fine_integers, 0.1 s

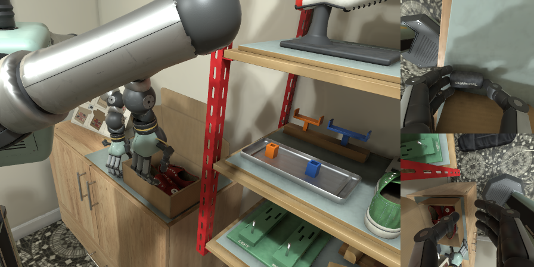R 365 -85 298, 19 8 -98, -89 -41 -21, 28, tips 0 -24 144, 23 22 147, 0 22 146, -23 22 146. L 324 344 37, 7 -10 -99, 82 58 0, 60, tips 0 38 144, 23 -35 146, 0 -39 147, -23 -31 146. Base. Camera 199 -739 755, 36 82 -44, 92 -38 6
36505,-8517,29758,-25020,15936,-1829,2824,0,-2358,14437,2303,2216,14654,0,2236,14638,-2303,2221,14635,32434,34442,3733,13973,26918,-820,5984,0,3806,14448,2303,-3492,14623,0,-3947,14665,-2303,-3150,14617,0,0,0

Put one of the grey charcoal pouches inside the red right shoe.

36514,-8530,29753,-25019,15935,-1828,2844,0,-2395,14447,2303,2154,14601,0,2230,14638,-2303,2230,14638,32413,34442,3837,13977,26921,-817,4508,0,3306,14448,2303,-3292,14623,0,-3247,14665,-2303,-3350,14617,-1,-11,-1
